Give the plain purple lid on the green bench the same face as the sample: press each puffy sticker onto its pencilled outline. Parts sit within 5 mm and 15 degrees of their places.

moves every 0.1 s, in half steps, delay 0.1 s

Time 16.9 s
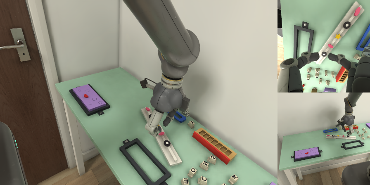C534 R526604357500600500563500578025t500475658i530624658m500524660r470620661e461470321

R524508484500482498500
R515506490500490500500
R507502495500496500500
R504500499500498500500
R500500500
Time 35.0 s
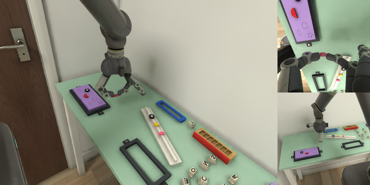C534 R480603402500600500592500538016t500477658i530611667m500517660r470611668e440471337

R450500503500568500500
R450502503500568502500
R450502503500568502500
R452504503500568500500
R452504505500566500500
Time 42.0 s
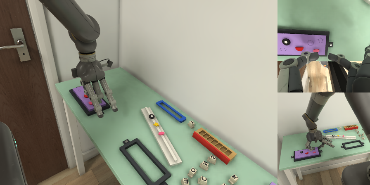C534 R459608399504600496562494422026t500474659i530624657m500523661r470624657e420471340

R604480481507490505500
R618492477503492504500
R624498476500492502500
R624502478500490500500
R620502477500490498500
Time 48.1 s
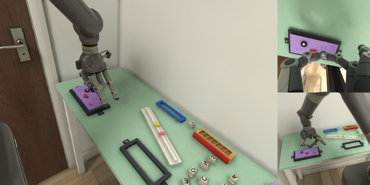C534 R456606413500600500575500434016t500478658i530611667m500517661r470611667e421474345

hold
hold
R502512500
R502526500
R502536500
R502538498
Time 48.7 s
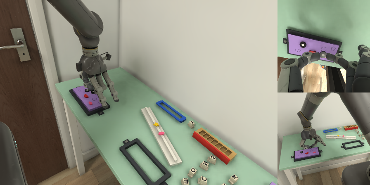C534 R456609412500600500575500434016t500478658i530611667m500517661r470611667e421475347

R500532498
R500522500
R500514500
R500510500t500502499m500497498
Rt500501500m500499500
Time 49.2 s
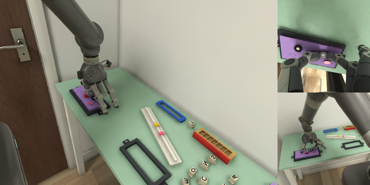C534 R456617412500600500575500434016t500478658i530611667m500517661r470611667e422478351

Rt500499500m500501500
Rt500498500m500502500
Rt500497500m500503500
Rt500498500i500502498m500504500r500502498
Rt500500499i500508495r500508494
Rt500501500i500510492r500510492
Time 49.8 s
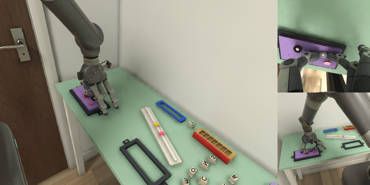C534 R456617412500600500575500434021t500475658i530612667m500520661r470612667e422479351

Ri500509493r500509494
Rt500501500i500505496m500500499r500507495
Ri500503497r500504497
Ri500505496
Ri500503497r500501499
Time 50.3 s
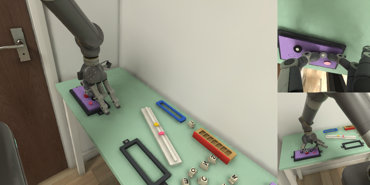C534 R456617412500600500575500434021t500476658i530621660m500521660r470624658e422479351

hold
R502492500497500496500
R504484497493500493500i500501499
R512486486488500488500
R523496479486500484500
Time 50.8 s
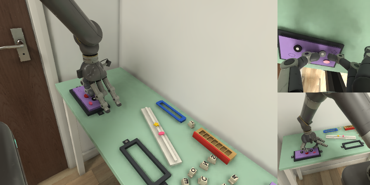C534 R457615412504600496575495434021t500476658i530624657m500521660r470623658e420478351

R518504483490500489500
R505508495r500502498
R500510500
R498510500
R500500500
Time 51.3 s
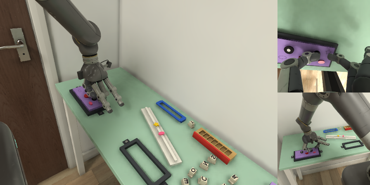C534 R460616409510599491574486434020t500477657i530624657m500521660r470623659e417480353

R502492498
R502496498
R500504500
R500510502
R498510502
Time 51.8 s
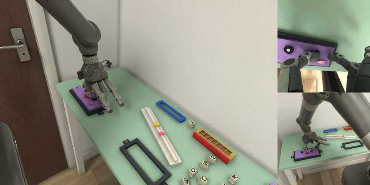C534 R460616409510599491574486434020t500477657i530624657m500521660r470623659e417480353

R500512500
R500512500t500498502
R500512498t500497503
Rt500496504
Rt500495505
hold
R502508498t500494506
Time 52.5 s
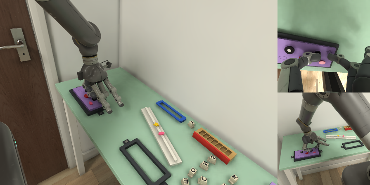C534 R459617409510599492574487434018t500479655i530624657m500521660r470623659e417480353

R501502496
R503496495t500493506
R502492498t500494505
R500490498t500494504m500501500
R500486500502500502500
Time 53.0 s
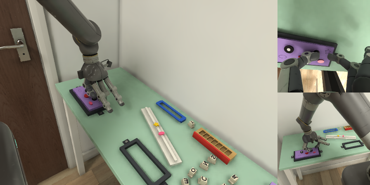C534 R460615409510599491574487434023t500474660i530624657m500521660r470623659e417480352

R500484500505500505500t500500498
R502480498505500505500t500503496
R506474497507500507500
R521466489507498507500t500503498
R541464478505496507500
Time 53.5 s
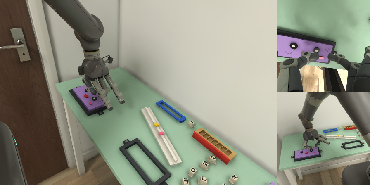C534 R461609408505600496575494434024t500475658i530624657m500522660r470623659e420476348

R566470466505494507500
R587480457505492507500
R600490452503492504500
R606498447500490502500
R606500447500490500500
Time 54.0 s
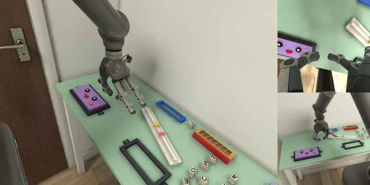C534 R483603397500600500580500439022t500476658i530624657m500522660r470623659e431471340

R608500446500492500500
R608500448500492498500
R602502449500490498500
R587504455500492500500
R572508464500494500500
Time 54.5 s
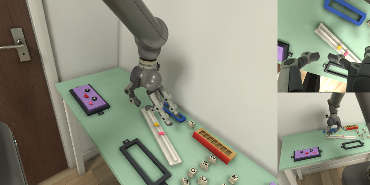C534 R512604383500600500585500447022t500476658i530624657m500522660r470623659e446473338

R553508474500496498500
R538506483500498498500
R524506486500498498500
R515506492
R508502497
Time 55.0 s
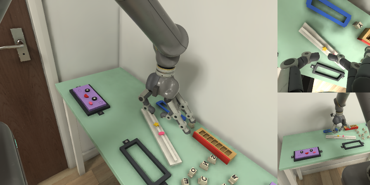C534 R523606377500600500587500450022t500476658i530624657m500522660r470623659e455477338

R504500499
hold
hold
hold
R500514500500498500500
R500528498
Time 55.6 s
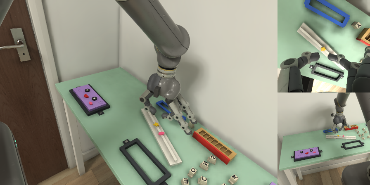C534 R524606377500600500587500450022t500476658i530624657m500522660r470623659e455477339

R502536498500498500500
R502536498500498500500
R500532498500498500500
R498524500
R500516500
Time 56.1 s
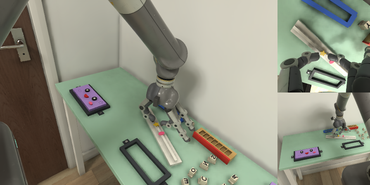C534 R524616376500600500588500452022t500476658i530624657m500522660r470623659e459481342

R500510500
R500504500
hold
Rt500503500m500496500r500502498
Rt500504500m500495500
Rt500504500
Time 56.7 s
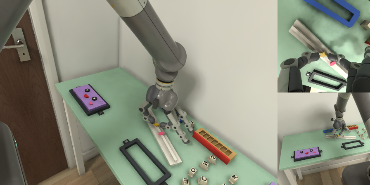C534 R524617376500600500588500452022t500476658i530624657m500521660r470623659e460482342

Rt500504500m500495500
Rt500499500m500495500
Rm500495500
Rt500501498i500498502m500498498r500502498
Ri500494505m500498498r500499501
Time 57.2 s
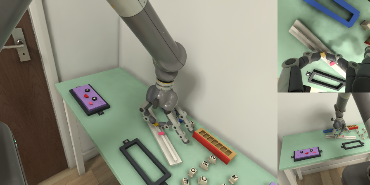C534 R524617376500600500588500452014t500478659i530624657m500516661r470622659e460482342

Ri500493506r500497502
Rt500503499i500492506m500497499r500497502
Ri500492506r500497502
Ri500493505r500494504
Rm500496498r500493505
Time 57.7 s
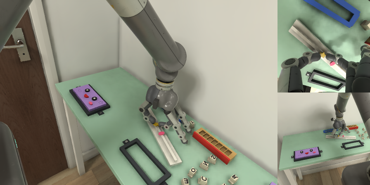C534 R524617376500600500588500452014t500479658i530615664m500516660r470618662e460482342

hold
R500494500
R500488500
R500480500
R498474500500498500500
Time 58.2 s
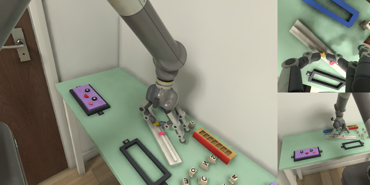C534 R524616376500600500588500452014t500479658i530611667m500516660r470611667e459481342

R487462506500488500500
R470454514500478500500
R445458528500466500500
R423468539498456500500
R406482550498450500500
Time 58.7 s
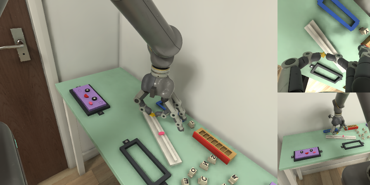C534 R518606380500600501594500467014t500479658i530611667m500516660r470611667e453475337

R396492553500446502500
R395498555500444502500
R394500553498444500500
R394502553500446500500
R400502550500450502500
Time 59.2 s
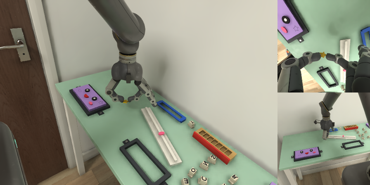C534 R489603394501600500598499519014t500479658i530611667m500516660r470611667e442470336

R417504544500456502500
R430506536500464502500
R447506528500472500500
R462506519500480500500
R475506512500488502500
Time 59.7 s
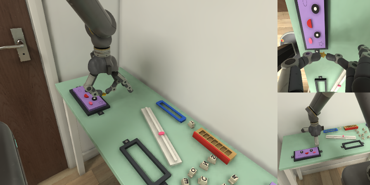C534 R468605406501600500583500555014t500479658i530611667m500516660r470611667e436471338

R487506506500492502500
R494504503
hold
R498500500
hold
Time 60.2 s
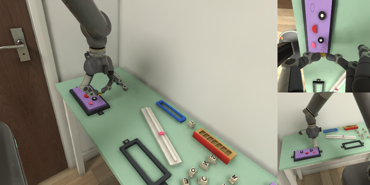C534 R464606408500600500579500561014t500479658i530611667m500516660r470611667e436471339

hold
hold
R502512500
R502526500
R502536500
R500538500
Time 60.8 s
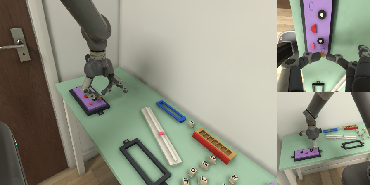C534 R464610408500600500579500561014t500479658i530611667m500516660r470611667e437472341

R500532500
R500524500
R500514500
R500510500t500502500m500497499
Rt500501500m500499500
